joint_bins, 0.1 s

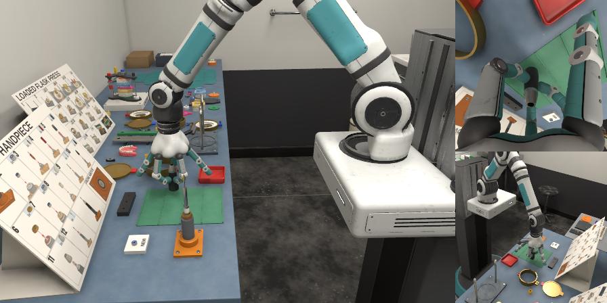R joints 17 31 110 1 38 -109, 541 -148 50, 1 0 -100, -1 100 0, 19, tips 0 -17 133, 100 -33 140, 11 14 133, -10 15 133, -99 -32 141. Torso joints 695. Base. Camera 392 720 558, -1 -90 -44, -100 1 -1

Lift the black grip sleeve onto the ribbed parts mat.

128 128 128 128 128 128 8 128 128 128 128 128 128 128 128 128 128 127 127 128 128 128 128 128 128 128
